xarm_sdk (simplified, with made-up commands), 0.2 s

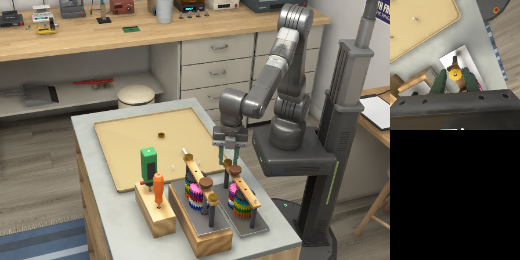R 365 365 128, 0 0 -100, -98 18 0, 35. Base. Camera 657 1629 1084, -12 -83 -55, -99 12 3
arm.set_servo_cartesian([364.7, 365.4, 127.6, 179.9, 0.2, -100.5])
arm.set_gripper_position(274)
base.move(0.0, 0.0, 0.0)

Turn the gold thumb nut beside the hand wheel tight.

arm.set_servo_cartesian([364.4, 365.4, 127.4, 180.0, 0.1, -80.0])
base.move(0.0, 0.1, 0.0)
